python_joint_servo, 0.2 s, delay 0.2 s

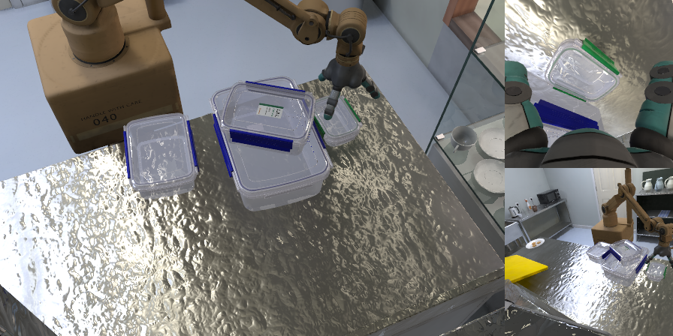R joints -56 59 122 -8 88 48, 446 567 127, 13 -6 -99, 98 15 12, 133, tips 0 -91 113, 79 46 113, -79 45 113. Torso joints 191. Camera 1256 -4 1251, -51 19 -84, 38 93 -2
arm.servo_j([-0.982, 1.035, 2.138, -0.142, 1.542, 0.835])
arm.gripper.move(0.133)
arm.move_thumb(0.000, -0.091, 0.113)
arm.move_index(0.079, 0.046, 0.113)
arm.move_middle(-0.079, 0.045, 0.113)
torso.move(0.191)

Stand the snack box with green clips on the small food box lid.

arm.servo_j([-0.957, 1.092, 2.184, -0.062, 1.527, 0.952])
arm.move_thumb(0.000, -0.091, 0.112)
arm.move_index(0.079, 0.045, 0.113)
arm.move_middle(-0.079, 0.046, 0.113)
